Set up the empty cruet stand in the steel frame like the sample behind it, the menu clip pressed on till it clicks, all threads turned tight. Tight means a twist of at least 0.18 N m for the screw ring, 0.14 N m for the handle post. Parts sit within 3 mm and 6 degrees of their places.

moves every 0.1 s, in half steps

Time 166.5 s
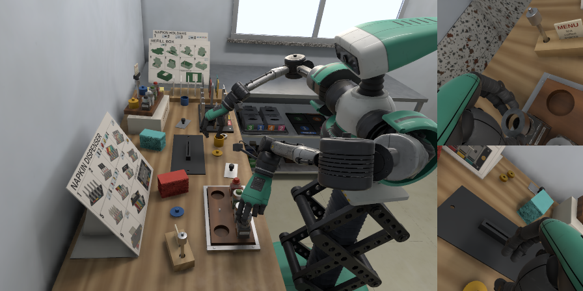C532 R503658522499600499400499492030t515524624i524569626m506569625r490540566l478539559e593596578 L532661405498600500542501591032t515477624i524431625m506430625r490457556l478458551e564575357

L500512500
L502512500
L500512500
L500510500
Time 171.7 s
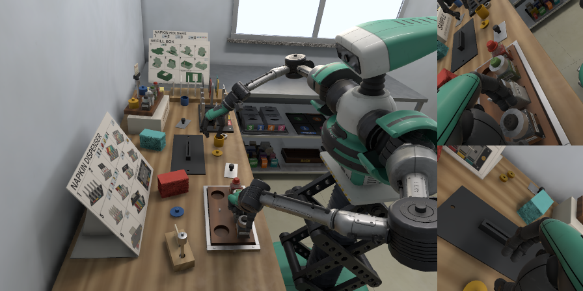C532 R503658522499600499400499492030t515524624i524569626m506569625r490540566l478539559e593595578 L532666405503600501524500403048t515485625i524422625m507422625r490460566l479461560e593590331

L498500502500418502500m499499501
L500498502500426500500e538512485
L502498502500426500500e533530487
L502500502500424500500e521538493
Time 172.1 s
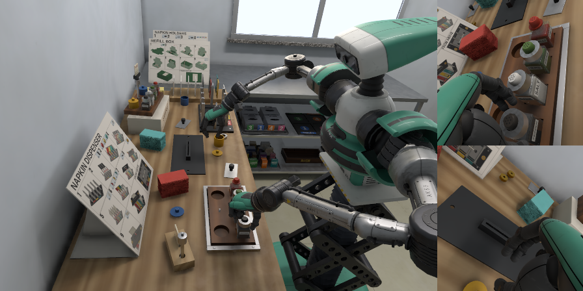C532 R503658522499600499400499492030t515524624i524569626m506569625r490540566l478539559e593596578 L532667406503600502572500430049t515485625i524422625m506421626r490460566l479461560e601592328

L500498500500420500500e508536499
L500500500500410500500
L498498500498400500500
L498496500498392500500
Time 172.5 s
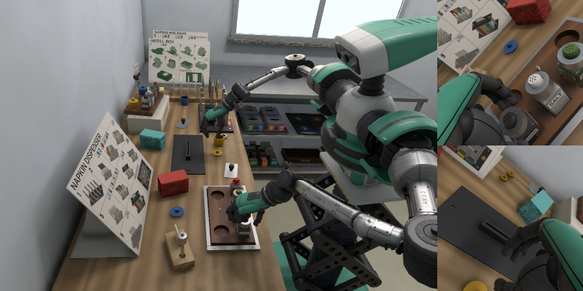C532 R503658522499600499400499492030t515524624i524569626m506569625r490540566l478539559e593595578 L532667406501600503597500476049t515485625i524422625m506421626r490460566l479461560e598598329

L498498500498390500500t500496500i499503500m500504500
L500500500498388500500t500494499m500503499e395530561
L500502500498388498500t500497500
L500500500498390498500i500501500m500501500
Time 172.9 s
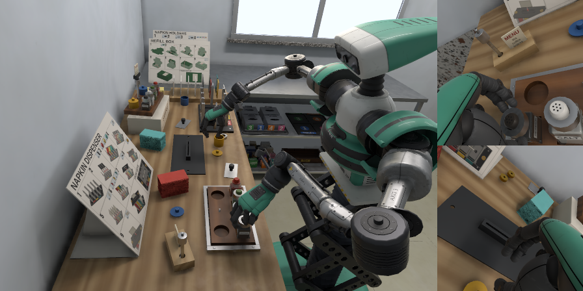C532 R503658522499600499400499492030t515524624i524569626m506569625r490540566l478539559e593596578 L531666405498600503580500560041t516481624i523425625m506424625r490460566l479461560e580605339

L502500502497396496500e423518573
L502500502495432497500
hold
hold
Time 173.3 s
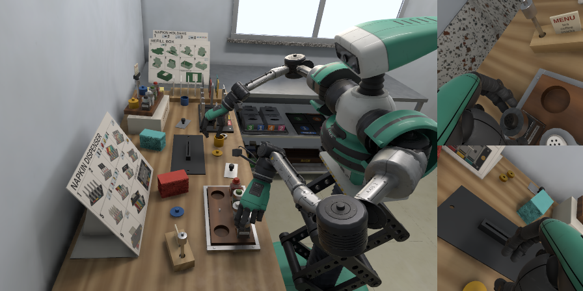C532 R503658522499600499400499492030t515524624i524569626m506569625r490540566l478539559e593595578 L531666406497600500542501591042t515481625i523425625m506425626r490460566l479461560e569607349

L502498498500500498500
hold
Lt500496500i500503500m500503500
L500498500500502500500t500494500i500505500m500505500e496488501
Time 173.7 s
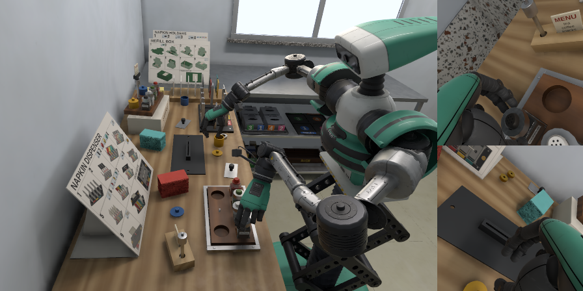C532 R503658522499600499400499492030t515524624i524569626m506569625r490540566l478539559e593595578 L532666405498600500542500591040t516481625i523426625m506426626r490460566l479461560e569607349

Lt499494500i500505500m500506500e496482499
L500496498499502496500t499494500i500505500m500506500
L500496500499502494500t500495499i500502500m500502499
Lt501487497i499505499m500504498r500500498l500500498
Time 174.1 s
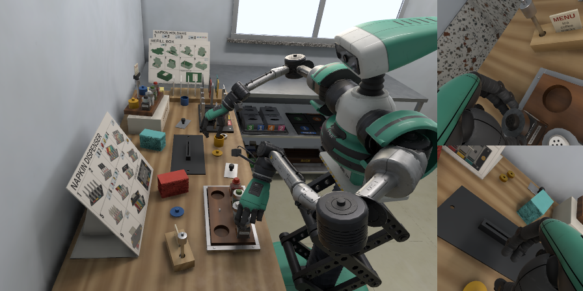C532 R503658522499600499400499492030t515524624i524569626m506569625r490540566l478539559e593595578 L532666405500600500543500590034t515478625i524429626m506429626r490460566l479461560e569605349

L500500500500506498500t502480495i499508498m500508497r500500497l501500497
L500500500500542500500t502480494i499509497m500509496r500500497
L500500500500582500500t502480494i499511497m500511496r500500497l501499497
L502498498500604500500t501480495r500500497e568466434
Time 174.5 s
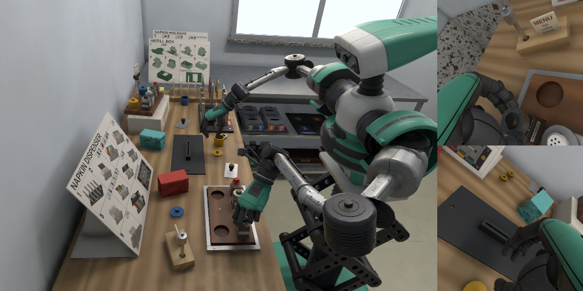C532 R503658522499600499400499492030t515524624i524569626m506569625r490540566l478539559e593596578 L531666406501600500567499574031t516476624i524429625m506430625r490460562l479460556e573603345

L502498498500610500500r500500497l500500498
L502498500500610502500t500480495m500510497r500500497l500500498
L500498500502610502500e601476442
L502498500502608502500r500499497l500499498
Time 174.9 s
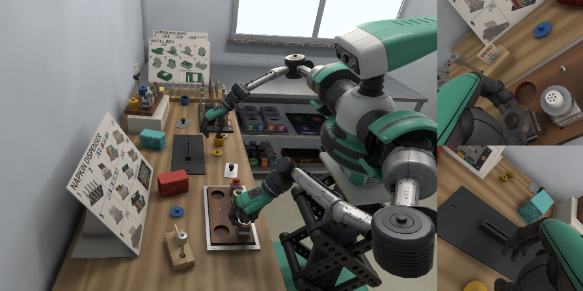C532 R503658522499600499400499492030t515524624i524569626m506569625r490540566l478539559e593596578 L532666405502600499599499516031t516476625i524429625m506430625r490460559l479460554e590597332

L502498500502604500500
L502498500502596502500
L500498498502586502500r499499499l500499499
L500498498502580500500
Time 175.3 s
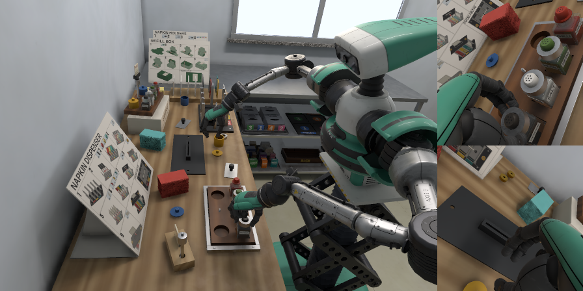C532 R503658522499600499400499492030t515524624i524569626m506569625r490540566l478539559e593596578 L532666405501600498585498448031t516476625i524429625m506430625r490459557l478459552e601595327

L498498498502578500500
L498500500502580500500r500498499e475488507
L498500500502582500500
L498498500502592500500
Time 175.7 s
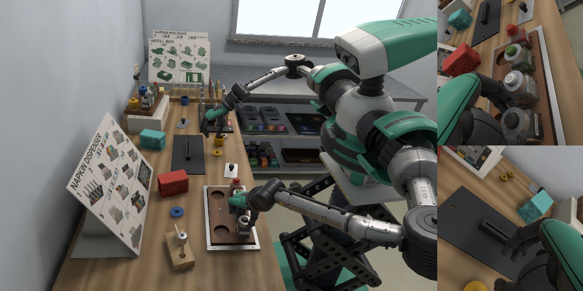C532 R503658522499600499400499492030t515524624i524569626m506569625r490540566l478539559e593596578 L532667405500600498538498407031t516476625i524429625m506430625r490457556l478458551e597593329

L500498500502602500500
L500498502502608500500
L500498502502610498500e418508548
L500500502500610498500
